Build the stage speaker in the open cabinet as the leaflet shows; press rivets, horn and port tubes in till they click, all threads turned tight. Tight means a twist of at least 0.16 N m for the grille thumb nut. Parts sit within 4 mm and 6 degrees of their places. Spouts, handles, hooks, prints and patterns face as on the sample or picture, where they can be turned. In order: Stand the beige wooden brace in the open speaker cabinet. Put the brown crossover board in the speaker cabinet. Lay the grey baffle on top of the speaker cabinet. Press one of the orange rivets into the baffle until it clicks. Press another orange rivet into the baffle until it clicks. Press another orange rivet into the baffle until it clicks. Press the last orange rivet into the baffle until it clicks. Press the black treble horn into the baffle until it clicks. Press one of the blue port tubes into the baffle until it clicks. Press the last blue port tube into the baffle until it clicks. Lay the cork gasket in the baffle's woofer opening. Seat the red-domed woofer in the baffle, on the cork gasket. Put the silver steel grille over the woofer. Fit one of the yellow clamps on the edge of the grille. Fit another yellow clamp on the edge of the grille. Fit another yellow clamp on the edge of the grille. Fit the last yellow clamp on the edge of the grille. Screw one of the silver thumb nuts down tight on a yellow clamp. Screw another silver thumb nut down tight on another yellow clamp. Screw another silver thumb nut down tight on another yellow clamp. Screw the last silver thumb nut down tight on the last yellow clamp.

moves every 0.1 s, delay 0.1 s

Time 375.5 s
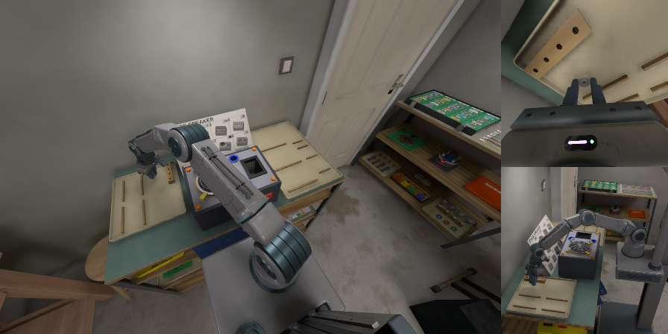C550 R374674378475597503491501400023e462576343

R534476478499480500500
R535475476499480500500
R536474475499480500500
R537474475500480499500
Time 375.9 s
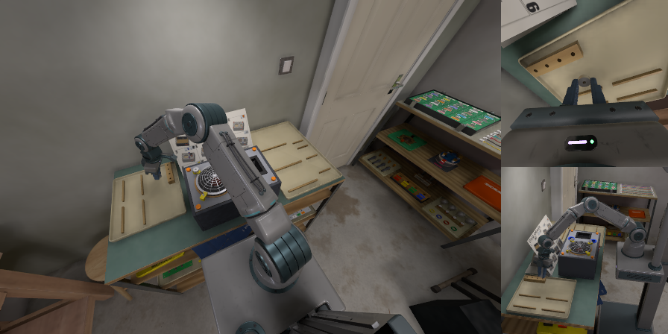C550 R388664369475597496519500402023e476562343

R537474474500480499500
R538474474499481499500
R539473473499481500500
R541473473499480500500
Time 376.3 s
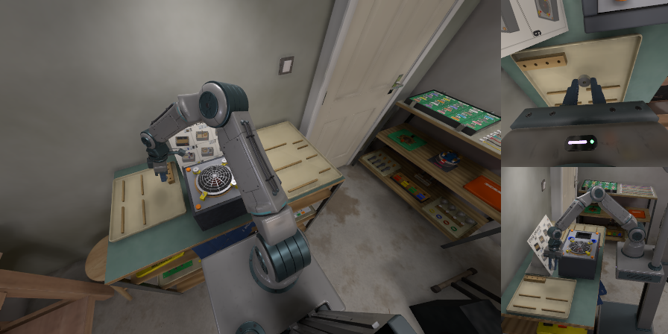C550 R404653359478597490545501411023e490549341

R541474472499480499500
R542475471499480499500
R542475471499480499500
R543476471499480500500
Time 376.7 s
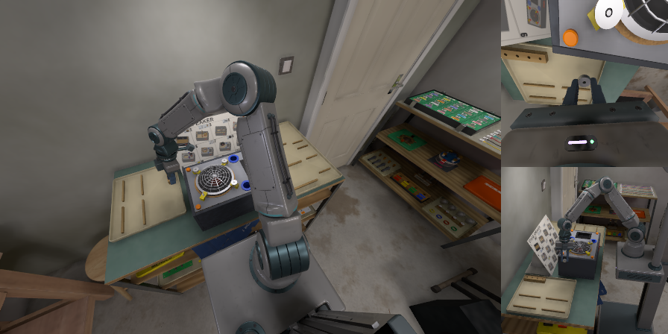C550 R421643347482597484568501427023e505539334

R544478471499480500500
R544481471499481499500
R544484472500481499500
R541488474500482500500e528485472
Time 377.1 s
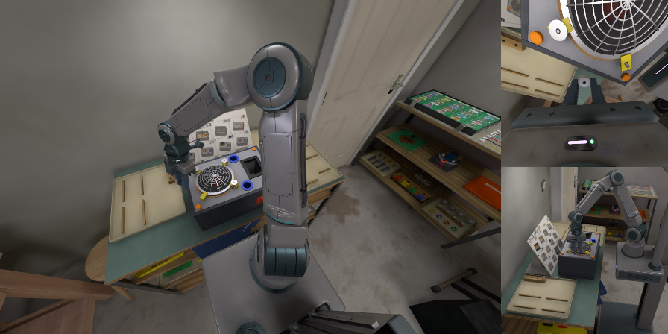C550 R439635336487597480586501448023e518530322

R534494478499485500500
R526499484499489499500
R514503491499493499500
R506504496
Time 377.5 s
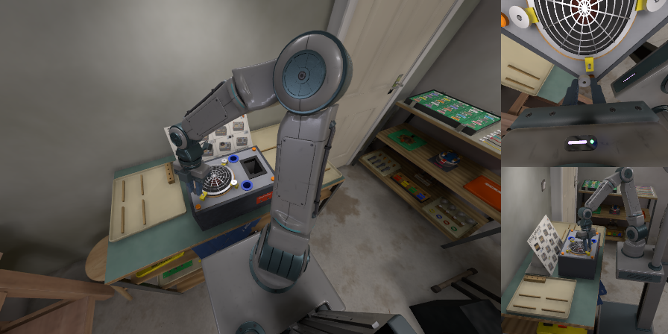C550 R452633328492597478594500466023e525527315

R502503499
hold
hold
hold
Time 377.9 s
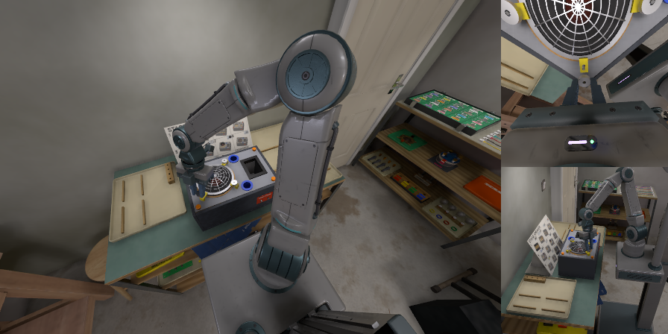C550 R453634327492597477595500467023e525527316

hold
R501501503
R502503506501500500500
R503504508
R503504508
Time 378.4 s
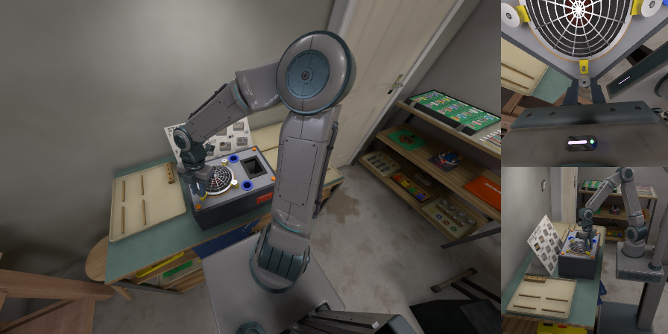C550 R453635329492597478595500467023e525527317

R502503505
R501503502
R500504500501500500500
R500504499
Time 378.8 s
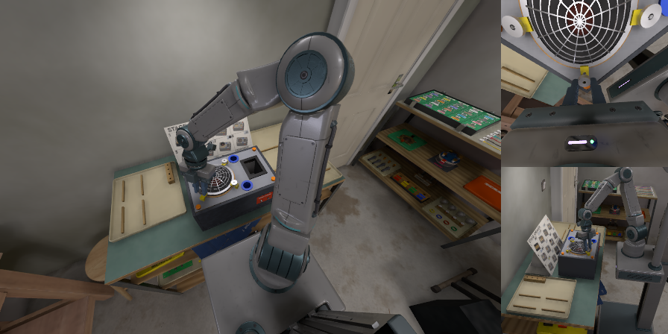C550 R454636331492597478594500467023e525528318

R500505500
R500506500
R500506500
R500504500500500500510
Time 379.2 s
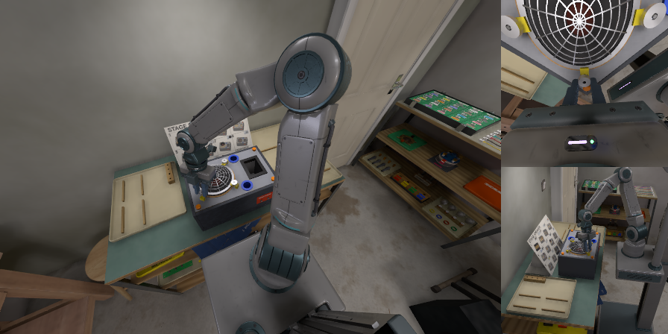C550 R454638331492597479594500467023e525529320

R500501500500500501509
R500499500500499500500
R501499501503494500500
R500500501506488499500
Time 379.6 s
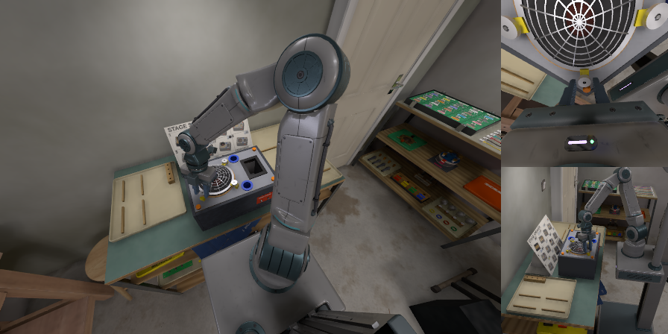C550 R454639331492597479595501468032e525529320

R500500501508485499500
R500500501508484499500
R501500502508485499500
R501501502508485499500
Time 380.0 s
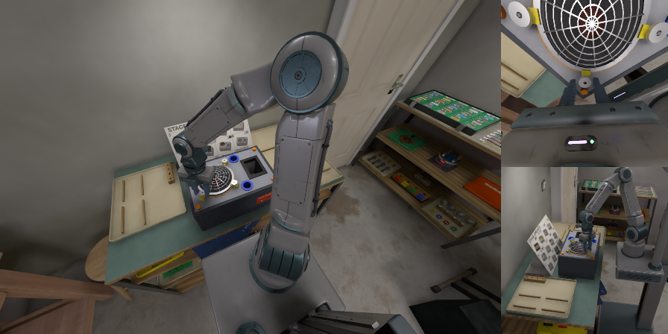C550 R454639331497599489599502489032e523527317

R500500502508485499500
R500500501508485499500
R501500501
R501501500502493500500
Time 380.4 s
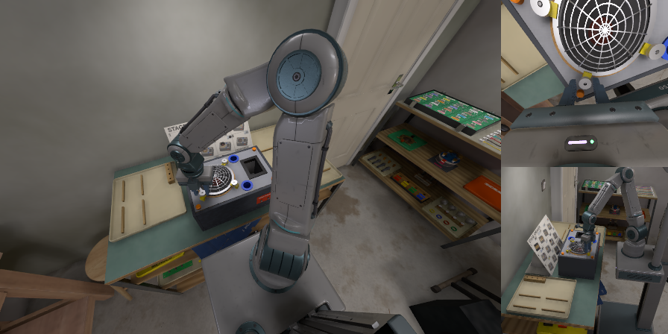C550 R454639332499600499600501510032e521526314

R500501501500478500500
R500500500500458500500
R500500501500447500500
R500500500500445500500
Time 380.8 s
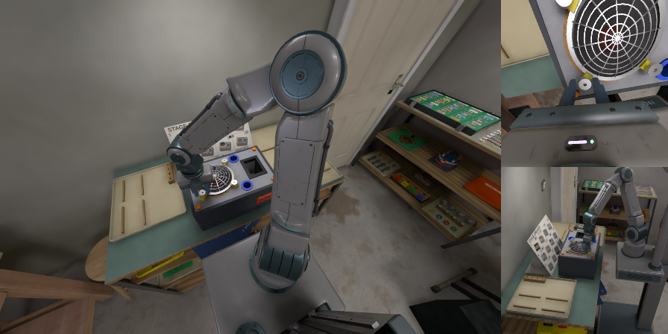C550 R454639332499600500588501547032e526529321

R500500500500444500500
R500500500500448500500
R500501500499466500500
hold
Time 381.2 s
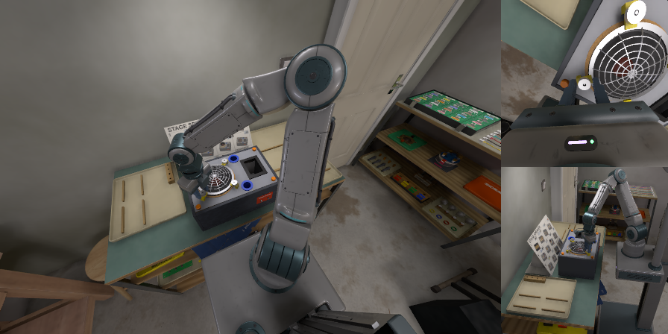C550 R454639332499600500533501595032e531538334

R500500500500498500500
hold
hold
R500500500500523500494
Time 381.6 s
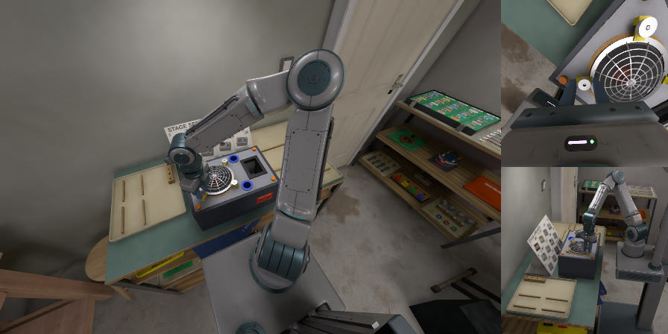C550 R454639332499600499528501596032e532538334

R500500500500546500500
R500499499500558500494
R500500499500559500500
R500499500500559500494
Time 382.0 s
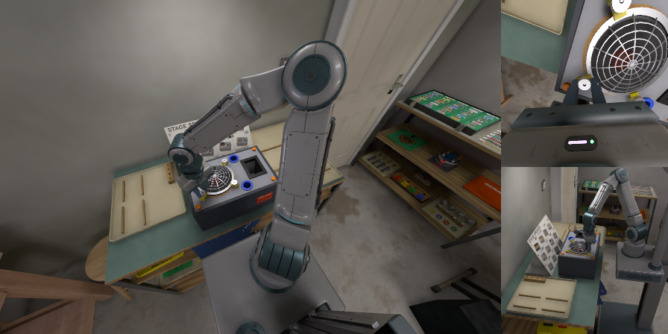C550 R454639332499600499578501563023e526530322

R500499500500559500500
R500499500500559500500
R500499500500559500500
R500499500500558499500
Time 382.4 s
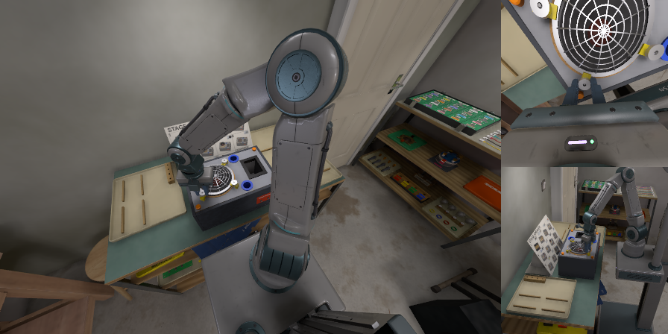C550 R454639332499600500599501484023e518524309

R500499500500558499500
R499499500500559499500
R499499500500559499500
R499499500500558499500
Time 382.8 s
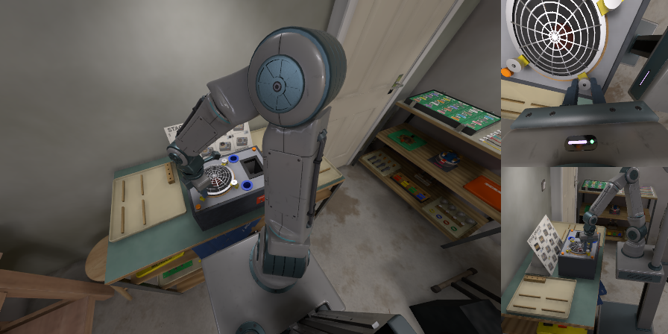C550 R454640332499600500555501417023e514523303

R499499500500558500500
R499499500500559500500
R499499500499559500500
R499499501499558500500
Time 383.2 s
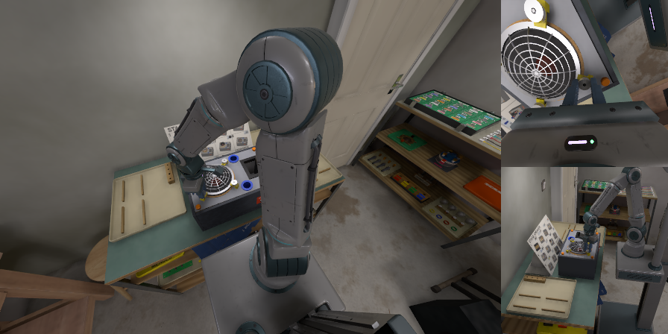C550 R454640332500600500476500403023e511522299

R499499501500558500500
R499499501500559500500
R499499501500559500500
R500499501500559500500
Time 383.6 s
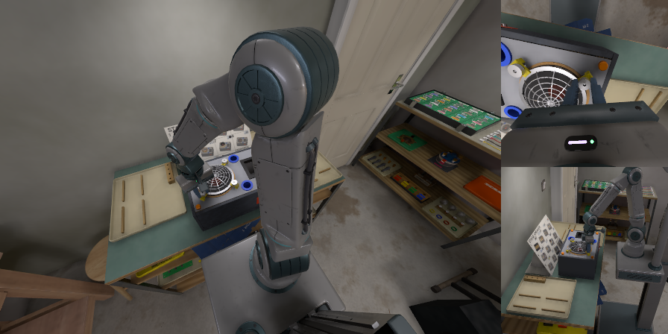C550 R454640332500600500412500452023e509522298

R500499501500559500500
R500499501500559500500
R500499501500558500500
R500499501500558500500
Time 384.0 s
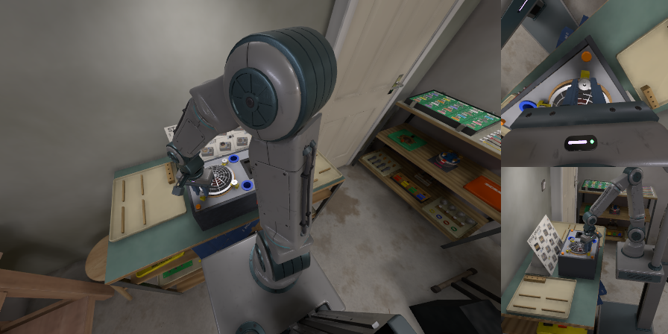C550 R454640332500600499405500532023e508522296

R500499501500559500500
R500499501500559500500
R500499501500559500500
R501499501500559500500
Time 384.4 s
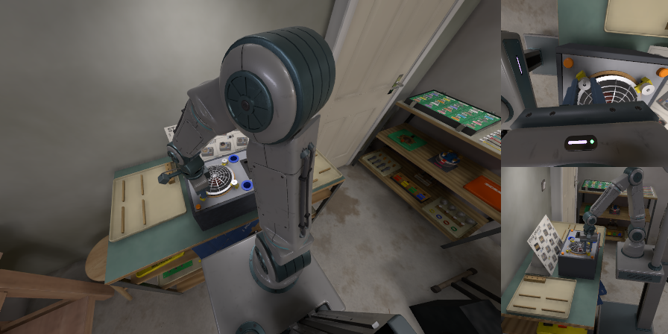C550 R454640332499600499460500591023e508522295

R501499501500555500500
R501499500500536500500
hold
hold
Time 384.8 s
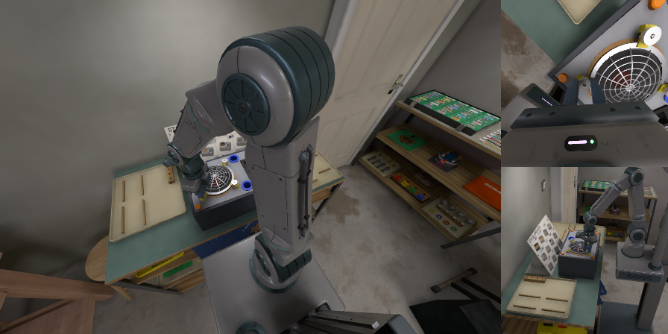C550 R454640332499600500521500598023e507521294

hold
hold
R501499500499477500510
R501499500499454500507e503501505
R501499500499442500500
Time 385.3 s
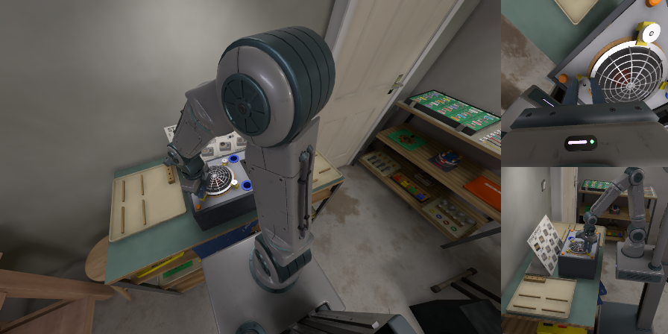C550 R454640332499600499502501600033e508521295

R500500500500441500500
R499500500500441500500
R500500500500441500500
R501500500500441500500
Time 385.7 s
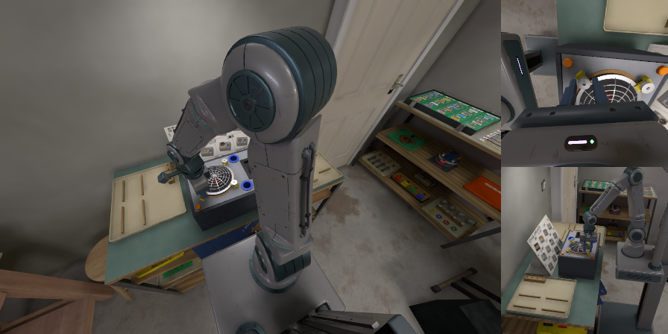C550 R454639332500600499428500569030e509522296

R501500500500441500500
R500500500500441500500
R500500500500441500500
R500500500499441500500e504501507
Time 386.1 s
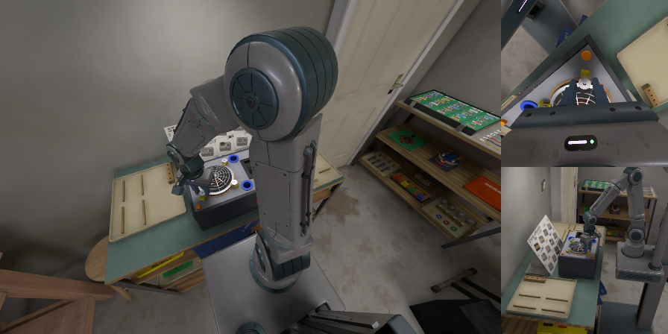C550 R454639332500600500400500493030e509522297

R500500500500441500500
R500500501500441500500
R500500499500441500500
R500500499500441500500
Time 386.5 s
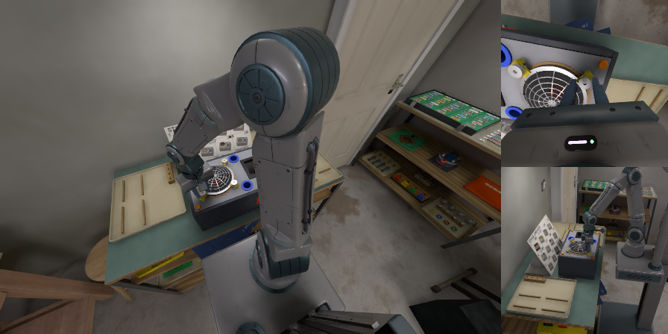C550 R454639332500600500438500422030e511522299

R500500500500441500500
R500500501500441500500e506501509
R500500500500442500500
R500500500500442500500
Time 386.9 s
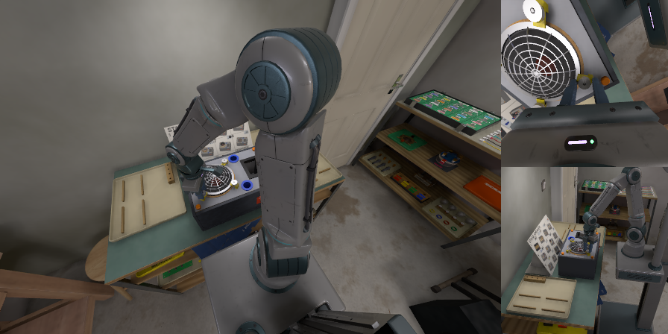C550 R454640332500600500516500401030e513522302

R500500500500441500500
R500500500500441500500
R500500500500441500500e512504515
R500500500500441500500
